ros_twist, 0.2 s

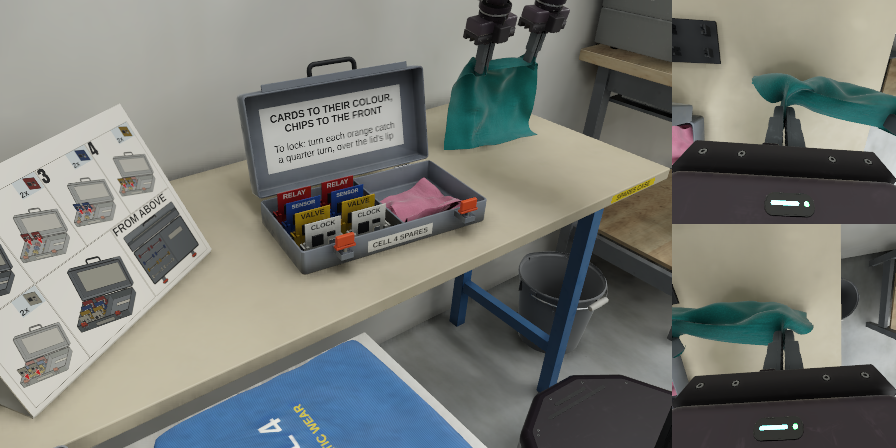R 581 -69 201, 17 6 -98, 0 -100 -6, 3. L 581 88 201, 17 -5 -98, 1 -100 5, 3. Base. Camera -431 1086 638, 73 -43 -53, -51 -86 0

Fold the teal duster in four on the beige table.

right_twist: {linear: {x: 0.009, y: 0.000, z: 0.090}, angular: {x: -0.01, y: -0.02, z: 0.00}}
right_gripper: {position: 0.000}
left_twist: {linear: {x: 0.006, y: 0.000, z: 0.090}, angular: {x: 0.00, y: 0.00, z: 0.00}}
left_gripper: {position: 0.001}
cmd_vel: {linear: {x: 0.000, y: 0.000}, angular: {z: 0.00}}
